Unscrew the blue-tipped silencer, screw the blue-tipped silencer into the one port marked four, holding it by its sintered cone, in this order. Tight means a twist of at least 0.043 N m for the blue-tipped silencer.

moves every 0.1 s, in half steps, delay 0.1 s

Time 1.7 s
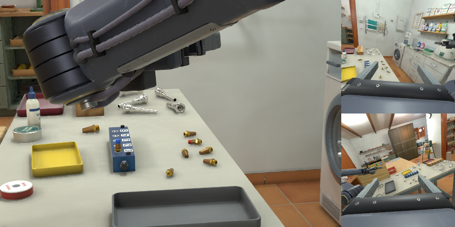C514 R616504477401507509511522597110e701455413 L500523430539507592592489462110e534487333

hold
L501498502
L498496505499498503500
R503500501 L492492511496496506500
L488488517494494507500e505472520
L483484526494490510500e507460530
L479482534491488513500e508452536
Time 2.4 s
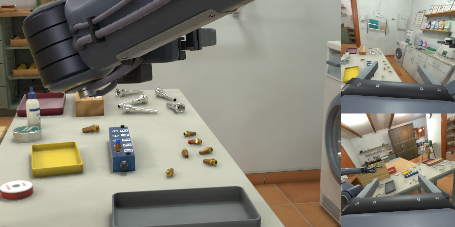C514 R616504477401507509511522597110e701456413 L499522432537509592593491464110e535484335

L473480542488486517500e510448544
L470482548487484519500e510444553
L469484557485484520500e511440566
L470488563483484521500e511442574
L469494570483484524500e513444583
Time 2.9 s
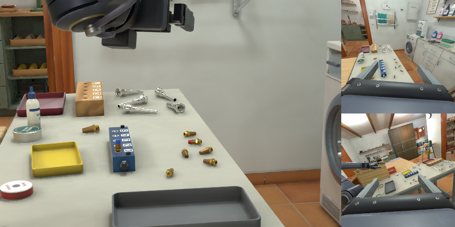C514 R616504477401507509511522597110e701455414 L491517444521525594597504477110e537470348

L471502574482484522500e510448591
L473512577479486521500e510452599
L473524579479486521500e507460603
L476536580479486521500e506468610
L479550577478488519500
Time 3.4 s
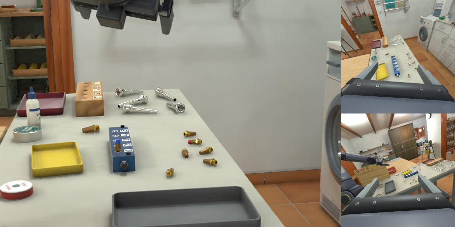C514 R616504478401507509511522597110e701455413 L484519465502545589597521488110e540456374

L483562570475488516500
L487568561476490514500e498498598
L490574553477490513500
L492578544478490510500
L497576535480492509500
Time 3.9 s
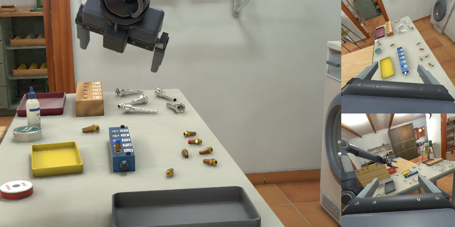C514 R616504478401507509511522597110e701455413 L479537483485562577594533491110e540454403

L499576527479494508500
L501568517483494506500
L502556510486496504500
L503548505488496503500
L502532504492498502500
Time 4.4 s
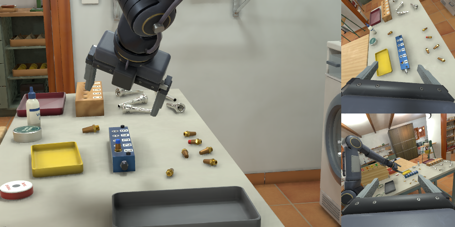C514 R616504478401507509511522597110e701455413 L479556490477573564592537490110e540459422

L503518501496498500500
L502506499
hold
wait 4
L500496496
hold
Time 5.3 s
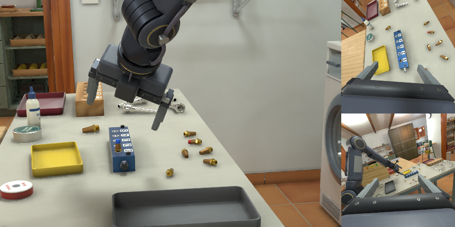C514 R616504478401507509511522597110e701455413 L479561491476576561592537490110e539460426

hold
L502498499
hold
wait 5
L500500500491520513485
L501502502481540529469
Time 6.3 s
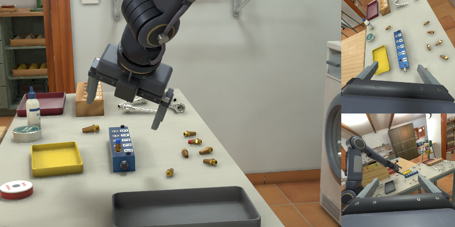C514 R616504478401507509511522597110e701455413 L479561491476576561592537490110e539460426

L500502504472560540500
L500502504467572547460
L497504504466578549462
L498504505467580547461
L497504504468582544500
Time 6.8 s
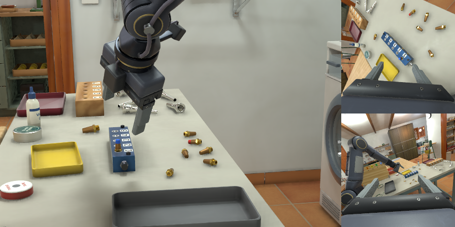C514 R616504478401507509511522597110e701455413 L479562492479582554552556436073e540461429

L498504505467582542475
L498506505469584541500
L500506504468588540483
L499504503471586536500
L498504505472588535500e491510513
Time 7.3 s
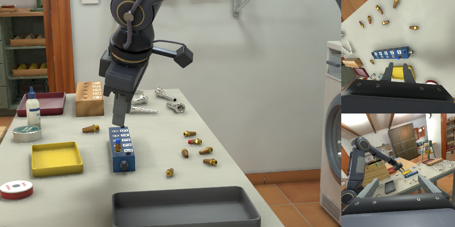C514 R616504478401507509511522597110e701455413 L478564494483588544476540411027e538464433

L498506505473588533500
L500506504473592531500
L497504504474592528500
L498504505475594527500
L498506505476592525500
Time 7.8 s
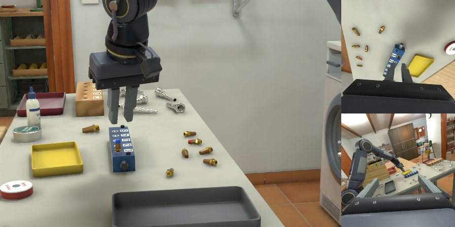C514 R616504478401507509511522597110e701455414 L477565495487593533410503457018e534467435

L498506505477592522500
L500504504478596519500
L500506504477598517500e483520510
L497506504479596517500
L498506505482596513500
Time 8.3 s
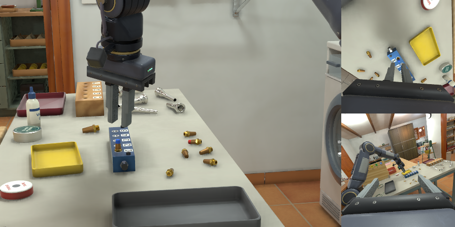C514 R616504478401507509511522597110e701455413 L477568497492598520417482552018e529471436

L497506504483598510500
L500506504482598509500
L500506504483598506500e481526516
L500506504484596503500
L499506503487586502500
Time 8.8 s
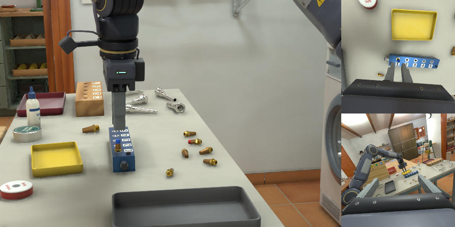C514 R616504478401507509511522597110e701455413 L476570499496600509492491599018e523477439

L499504503491572500500
L499502503493558499500
L500502500495540498500
L502500499497524499500
L500500500497514499500
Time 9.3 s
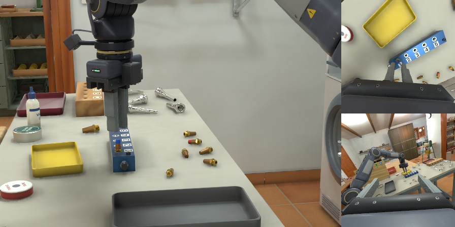C514 R616504478401507509511522597110e701455413 L476571500500600501552499586018e519483441

hold
hold
hold
hold
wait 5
L501506497
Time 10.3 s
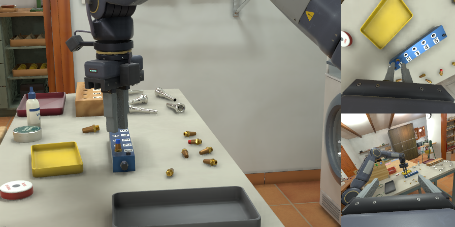C514 R616504478401507509511522597110e701455413 L475571500500600500557500582018e518484442

L500514496501500502493
L501524497
L501528497
L501526497
L502522499
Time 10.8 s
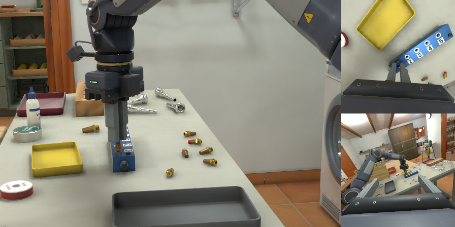C514 R616504478401507509511522597110e701455413 L475577500500600500557501582011e518485442

L502516499
L501512497
L501506497
L501504497
hold
hold
